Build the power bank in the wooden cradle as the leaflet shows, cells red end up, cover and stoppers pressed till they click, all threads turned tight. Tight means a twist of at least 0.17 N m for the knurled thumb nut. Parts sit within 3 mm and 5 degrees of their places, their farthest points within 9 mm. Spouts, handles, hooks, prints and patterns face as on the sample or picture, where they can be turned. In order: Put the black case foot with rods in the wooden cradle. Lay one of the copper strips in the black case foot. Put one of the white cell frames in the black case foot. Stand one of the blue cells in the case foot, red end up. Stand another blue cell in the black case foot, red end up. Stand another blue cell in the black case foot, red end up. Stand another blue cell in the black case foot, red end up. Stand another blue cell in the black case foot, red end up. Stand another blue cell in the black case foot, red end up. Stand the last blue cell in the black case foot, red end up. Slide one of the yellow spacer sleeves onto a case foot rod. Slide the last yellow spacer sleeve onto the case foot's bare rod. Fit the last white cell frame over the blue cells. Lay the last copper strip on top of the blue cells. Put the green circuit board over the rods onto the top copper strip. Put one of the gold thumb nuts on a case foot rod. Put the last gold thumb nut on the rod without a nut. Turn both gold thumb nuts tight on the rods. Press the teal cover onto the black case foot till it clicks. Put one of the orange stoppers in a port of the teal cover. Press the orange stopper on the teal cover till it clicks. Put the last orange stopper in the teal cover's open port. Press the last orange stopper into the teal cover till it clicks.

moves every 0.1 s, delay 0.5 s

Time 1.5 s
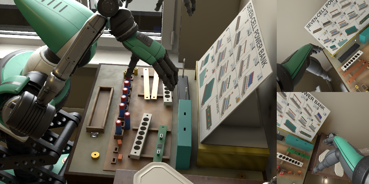C538 R507650458500600500596500473096t515488623i521606624m504606625r487607622l472604602e434664437 L531657568499600500404500526096t515512623i521394624m504394625r487393622l472396602e488666633

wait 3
R500501500e498498498 L500501500e499498502
Re496497497 Le498496504
Re495495497 Le497495505
Re495495497 Le497495505
Re494494496 Le497493505
Re493493496 L501501500e496492506
R500500500e492491495 Le495491507
Re492491495 Le495490508
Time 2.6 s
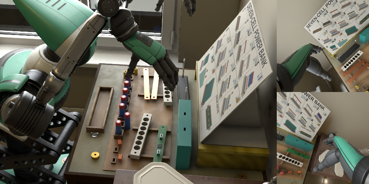C538 R508650458500600500596500473096t515488623i521606624m504606625r487607622l472604602e433663437 L532657568500600500404500526096t515512623i521394624m504394625r487393622l472396602e487665634

Re491489495 Le494488508
Re490489495 Le493488508
Re489487496 Le493486508
Re488486496 Le492485508
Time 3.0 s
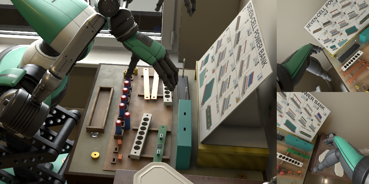C538 R507651458500600500596500473096t515488623i521606624m504606625r487607622l472604602e430660435 L532658568499600500404499526096t515512623i521394624m504394625r487393622l472396602e486662636

R500501500e488485496 Le492484508
Re488485497 L500501500e492484508
Re489484497 Le492483508
Re489483498 Le492483507
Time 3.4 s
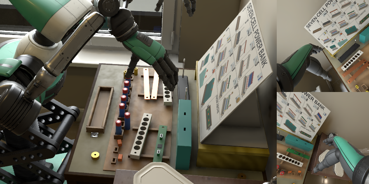C538 R507651458499600500596500473096t515488623i521606624m504606625r487607622l472604602e427656433 L531658568500600500404500527096t515512623i521394624m504394625r487393622l472396602e483657640

R500499500e489483498 Le492482507
Re489482498 Le492482507
Re488481499 Le491480506
Re490483499 Le492482505
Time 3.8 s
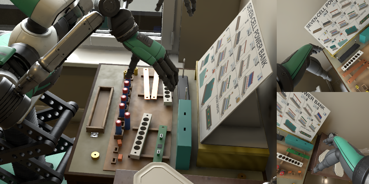C538 R508651458500600500596500473096t515488623i521606624m504606625r487607622l472604602e422649432 L532658568500600500404500526096t515512623i521394624m504394625r487393622l472396602e480651643

Re492485499 L500500500e494484504
Re491482500 Le493482504
Re491483500 Le493483504
Re493486500 Le495486503
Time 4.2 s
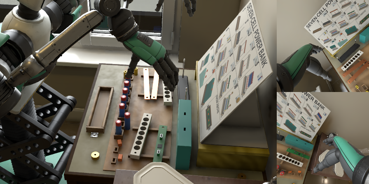C538 R508651458500600500596500473096t515488623i521606624m504606625r487607622l472604602e417642431 L532658568499600500404499526096t515512623i521394624m504394625r487393622l472396602e476643646

Re494486500 Le495485503
Re493484500 Le495483503
R500499500e493481501 Le494481503
Re493482501 L499499500e495482502
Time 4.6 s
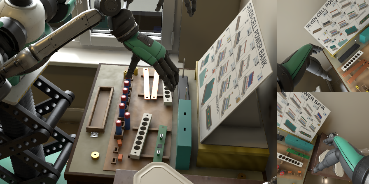C538 R508651458499600500596501473096t515488623i521606624m504606625r487607622l472604602e413635431 L532658568499600500404499526096t515512623i521394624m504394625r487393622l472396602e473635648

Re494484501 Le496484502
R500500500e495484501 Le496484502
Re495483501 Le496482501
Re495482501 Le496482501
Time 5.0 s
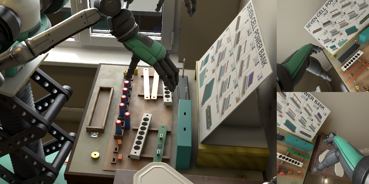C538 R508651457499600500596501473096t515488623i521606624m504606625r487607622l472604602e410628431 L532658568499600500404499526096t515512623i521394624m504394625r487393622l472396602e471629649

Re495482501 Le496481501
R500499500e496481501 Le496481500
R500499500e497482501 Le497482500
Re497485501 L500499500e498485500
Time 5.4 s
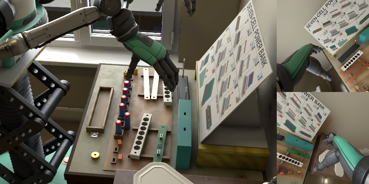C538 R508651458499600500596501473096t515488623i521606624m504606625r487607622l472604602e408621431 L532658568499600500404499526096t515512623i521394624m504394625r487393622l472396602e469621649

Re498488501 Le498487500
Re498490501 Le499490500
R500499500e499491501 Le499491500
Re499490501 Le499490500
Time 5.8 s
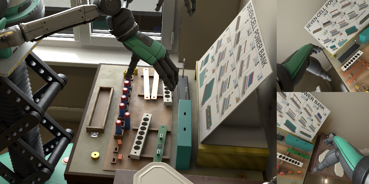C538 R507650458499600500596501473096t515488623i521606624m504606625r487607622l472604602e406613432 L531657568500600500404500526096t515512623i521394624m504394625r487393622l472396602e467613650

hold
Re499493500 Le499493499
hold
R500497500e499493500 Le499494500
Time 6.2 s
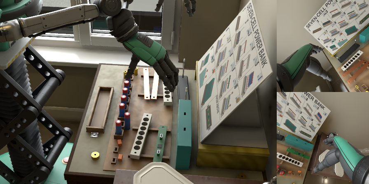C538 R507651457499600500596501473096t515488623i521606624m504606625r487607622l472604602e405608432 L531658568499600500404499526096t515512623i521394624m504394625r487393622l472396602e466608649

Re499496500 L499500500
hold
hold
hold
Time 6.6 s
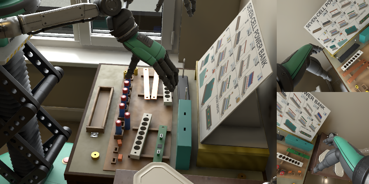C538 R507651458499600500596501473096t515488623i521606624m504606625r487607622l472604602e405605432 L531658568499600500404499526096t515512623i521394624m504394625r487393622l472396602e466605649

hold
hold
hold
B499496503
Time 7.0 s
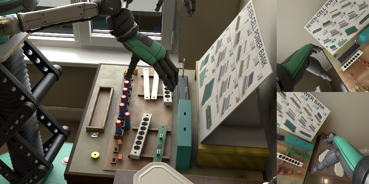C538 R507651458499600500596501473096t515488623i521606624m504606625r487607622l472604602e405603432 L531658568499600500404499526096t515512623i521394624m504394625r487393622l472396602e466603649

B496487508
B493476515
B490467520
B488460524
B487455527
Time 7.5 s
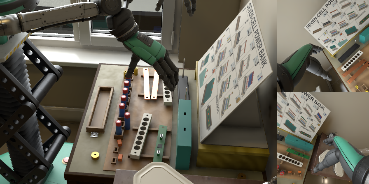C538 R507651458499600500596501473096t515488623i521606624m504606625r487607622l472604602e405603432 L531657568500600500404500526096t515512623i521394624m504394625r487393622l472396602e466603649

B487455528
B488458526
B489463523
B492470519
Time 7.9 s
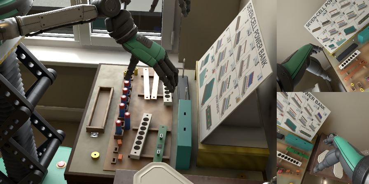C538 R506650454499600500597501477096t515488623i521606624m504606625r487607622l472604602e405603426 L525658565499600500402499522096t515512623i521394624m504394625r487393622l472396602e458603644

R501499502 B494481513
B497492505
hold
hold
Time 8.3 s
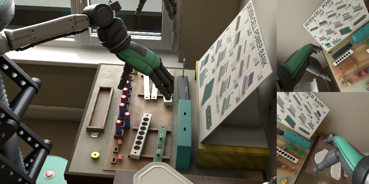C538 R503650446500600500599500485096t515488623i521606624m504606625r487607622l472604602e404603411 L513657559500600500401500514096t515512623i521394624m504394625r487393622l472396602e440603633

hold
hold
hold
hold
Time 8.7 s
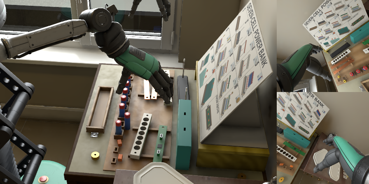C538 R502650443500600500599500488096t515488623i521606624m504606625r487607622l472604602e405603403 L509657556500600500401500511096t515512623i521394624m504394625r487393622l472396602e432603627

hold
hold
hold
hold
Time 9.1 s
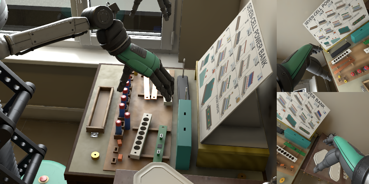C538 R503650444499600500599501488096t515488623i521606624m504606625r487607622l472604602e405603404 L509657557500600500401500511096t515512623i521394624m504394625r487393622l472396602e432603627

hold
Li501500500r500507501l500501501
Li502500500m501500500r500533498l502518507
Lm502500500r502562474l505549500
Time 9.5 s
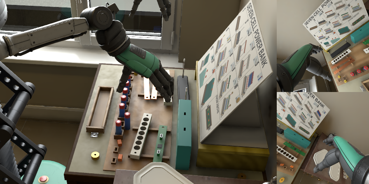C538 R503650444499600500599501488096t515488623i521606624m504606625r487607622l472604602e405603404 L509657557500600500401500511096t515512623i521394624m504394625r487393622l472396602e432603627

Li502500500r502556453l507563474
Lr503533451l505545455
Lr502508471l503518458
hold
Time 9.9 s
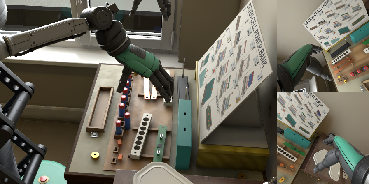C538 R503650444499600500599501488096t515488623i521606624m504606625r487607622l472604602e405603404 L509657557500600500401500511096t515512623i522395624m504394625r487403623l472399604e432603627

Ll501500496
Lr500499496l501499497
Ri501500500r500494501l500499500
Ri502500500m501500500r500467498l502482507 Lr500500498l500500498
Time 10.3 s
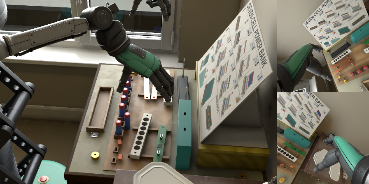C538 R503650444499600500599501488096t515488623i521606624m504606625r487607622l472604602e405603404 L509657557500600500401500511096t515512623i524395624m506394625r490460575l478462573e432603627

Rm502500500r502438474l505451500 Lr500500499l500500499
Ri502500500m502500500r502443453l507437475
Rr503467451l505454453
Rr502492471l503482460
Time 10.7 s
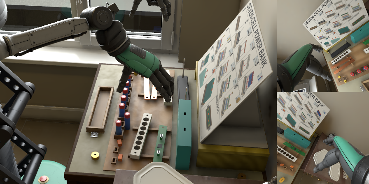C538 R503650444499600500599501488096t515488623i521606624m504606625r487607622l472604602e405603404 L509657557500600500401500511096t515512623i524395624m506394625r490460568l479461561e432603627

Rl500499479
Rl501500496
Rr500501496l501501496
R500500504503501500500
